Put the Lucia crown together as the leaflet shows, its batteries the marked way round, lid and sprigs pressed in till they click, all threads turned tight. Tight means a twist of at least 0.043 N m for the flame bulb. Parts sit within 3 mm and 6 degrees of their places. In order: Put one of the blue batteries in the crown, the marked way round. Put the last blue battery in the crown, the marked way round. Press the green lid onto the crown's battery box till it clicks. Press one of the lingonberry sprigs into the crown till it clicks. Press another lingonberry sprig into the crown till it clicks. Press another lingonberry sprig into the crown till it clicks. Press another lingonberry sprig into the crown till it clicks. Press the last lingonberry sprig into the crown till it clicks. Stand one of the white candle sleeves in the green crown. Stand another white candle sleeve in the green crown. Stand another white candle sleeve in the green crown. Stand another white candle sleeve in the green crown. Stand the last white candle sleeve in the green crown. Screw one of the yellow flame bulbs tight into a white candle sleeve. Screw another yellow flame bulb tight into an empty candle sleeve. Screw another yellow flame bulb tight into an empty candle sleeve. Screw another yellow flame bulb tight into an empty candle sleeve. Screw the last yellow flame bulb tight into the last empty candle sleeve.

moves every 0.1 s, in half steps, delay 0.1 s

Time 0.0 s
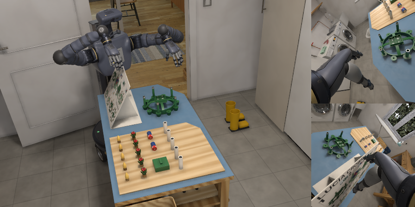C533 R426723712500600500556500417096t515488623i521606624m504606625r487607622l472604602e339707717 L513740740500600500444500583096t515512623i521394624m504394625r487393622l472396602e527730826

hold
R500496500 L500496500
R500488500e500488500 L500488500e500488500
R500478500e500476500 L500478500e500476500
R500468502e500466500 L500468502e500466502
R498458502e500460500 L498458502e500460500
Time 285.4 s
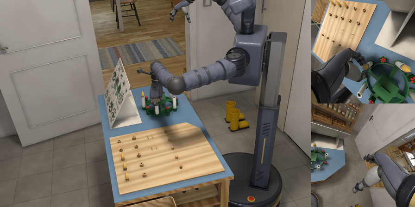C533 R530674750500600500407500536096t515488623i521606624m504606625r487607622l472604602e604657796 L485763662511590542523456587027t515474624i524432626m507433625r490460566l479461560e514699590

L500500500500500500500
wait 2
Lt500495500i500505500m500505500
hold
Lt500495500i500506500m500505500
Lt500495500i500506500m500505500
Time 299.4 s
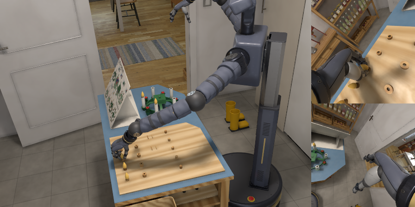C533 R530674750500600500407500536096t515488623i521606624m504606625r487607622l472604602e604657796 L438785565500600500598500478012t515469624i524440626m506444626r490460566l479461559e534706562

hold
Lr500500497
Lr500500497l501499498
Lr500500497l501499498
hold
Li498507498r500500497l500500498
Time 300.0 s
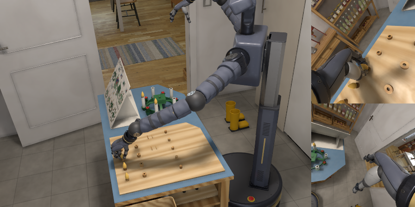C533 R530673750500600500407500536096t515488623i521606624m504606625r487607622l472604602e604657796 L438785565500600500598500478010t514467624i524441626m506444625r490460561l479460555e534706562

L500498500
L500492500t502491498r500499497l500500498
L500482500
L500466502502504500500l500499498
L504450507502506500500
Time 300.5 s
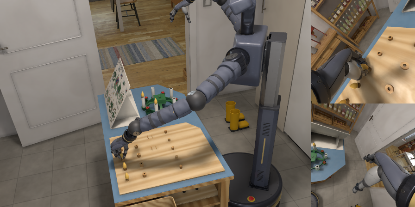C533 R530674750500600500407500536096t515488623i521606624m504606625r487607622l472604602e604657796 L438781566500600500597500477010t514467624i524440626m506444625r491459558l479460552e535704561

L515436521500512500500r499499499
L529428541500522500500
L547432568500534500500
L560440589500542500500t503489497i499508497m500503498r500499499l500499499e540472469
L569452600500548500500t503488497i499509497
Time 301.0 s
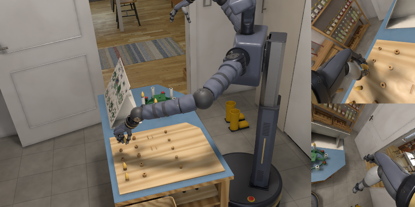C533 R530673750500600500407500536096t515488623i521606624m504606625r487607622l472604602e604657796 L448763579499600500589500455010t514467624i524441626m506445625r490458557l478459551e544697553

L571462603502552500500t503487496m500504498r500498499
L572472607502554498500
L571476609502554498500i498509497
L573482609502554500500
L573484609502552500500
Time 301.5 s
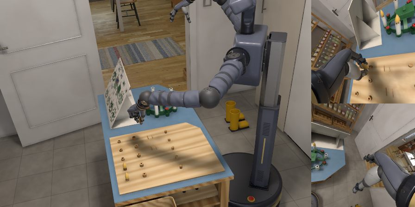C533 R530674750500600500407500536096t515488623i521606624m504606625r487607622l472604602e604657796 L467755608499600500557501418009t514467624i525441626m506445624r490457556l478458551e548695550

L575486609502546498500
L575490609500540498500
Re500500500 L573492609500530498500e475496516
L573494609502518500500t502489497m500502499e471494519
L573494609502508500500t503488496
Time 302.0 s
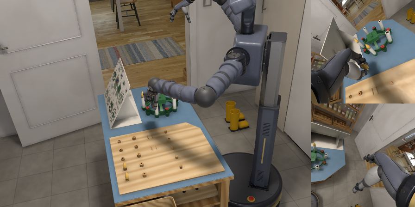C533 R530674750500600500407500536096t515488623i521606624m504606625r487607622l472604602e604657796 L487752637499600500528500404009t514467624i525441626m506445624r490457556l478458551e543695554

L575498609t502491498i498508497m500501500
L575500609
L572504605
L561506593
L551508575
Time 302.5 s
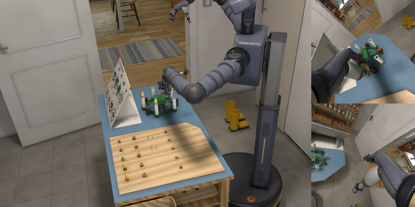C533 R530673750500600500407500536096t515488623i521606624m504606625r487607622l472604602e604657796 L505753663500600500527500404010t514467625i524441626m507445625r490457556l478458551e533696562

L538512553e466500540
L526514535e476504532
L514516517e489508515
L505520505
L500516500
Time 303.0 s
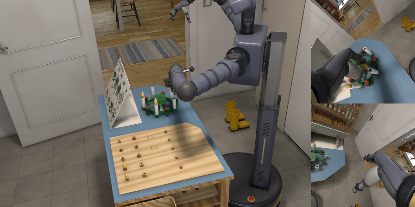C533 R530673750500600500407500536096t515488623i521606624m504606625r487607622l472604602e604657796 L513757674500600500527500404010t514467625i524441626m506445625r490457556l478458551e525698572

L498510500
hold
hold
L502500500
hold
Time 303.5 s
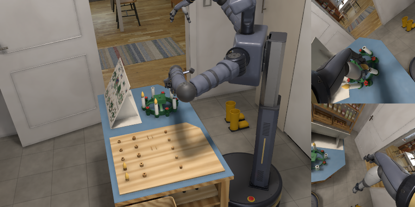C533 R530674750500600500407500536096t515488623i521606624m504606625r487607622l472604602e604657796 L512759674500600500527500404010t514467625i524441626m506445625r490457556l478458551e525699572

hold
L498508498t503490497
L498514498
L500512498
L500506498
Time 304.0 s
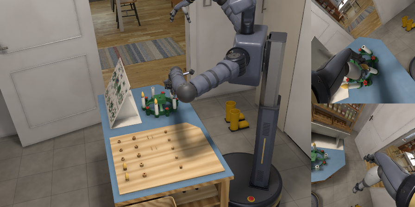C533 R530674750500600500407500536096t515488623i521606624m504606625r487607622l472604602e604657796 L512761674500600500527500404010t515467624i524441626m507445625r490457556l478458551e525699572

L500508500
L500510500
L500510500
L500508500
hold
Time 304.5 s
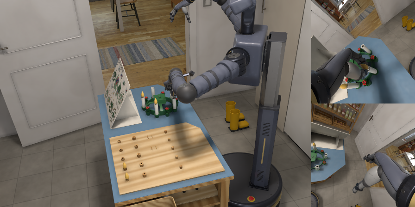C533 R530673750500600500407500536096t515488623i521606624m504606625r487607622l472604602e604657796 L512762674500600500527501404009t515467624i524441626m506445625r490457556l478458551e525700572

Lt503488497i498509497m499502499
L500506500t503487496
Lm500503499
Lt504487496i498510497m500502499
L500498500
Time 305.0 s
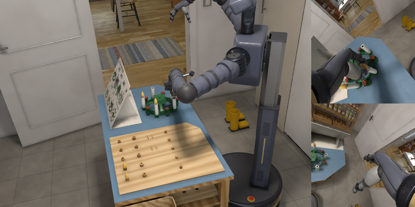C533 R530673750500600500407500536096t515488623i521606624m504606625r487607622l472604602e604657796 L512763674500600501527501404009t514467624i524441626m506445625r490457556l478458551e525700572

L500492500
L500488500t503489497i498510497m500501500
L500488500t503491498i498509497
L502492500
Lm500501500
